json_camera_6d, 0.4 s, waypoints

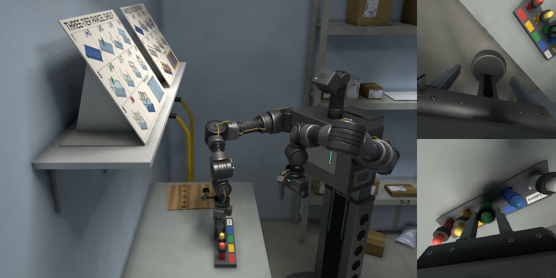R 57 393 1648, 1 93 37, 27 -36 89, 37. L 323 249 1447, 1 93 37, -50 -32 80, 110. Base. Camera 1060, -1 -93 -37
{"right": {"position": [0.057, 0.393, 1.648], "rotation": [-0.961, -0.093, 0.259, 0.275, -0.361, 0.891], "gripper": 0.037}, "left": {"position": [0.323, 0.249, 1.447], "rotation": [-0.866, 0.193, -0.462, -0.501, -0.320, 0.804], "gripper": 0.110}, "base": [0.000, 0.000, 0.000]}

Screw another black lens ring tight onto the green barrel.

{"right": {"position": [0.057, 0.394, 1.648], "rotation": [-0.331, -0.347, 0.877, 0.944, -0.130, 0.304], "gripper": 0.031}, "left": {"position": [0.322, 0.249, 1.447], "rotation": [-0.866, 0.193, -0.462, -0.501, -0.320, 0.804], "gripper": 0.110}, "base": [0.000, 0.000, 0.000]}
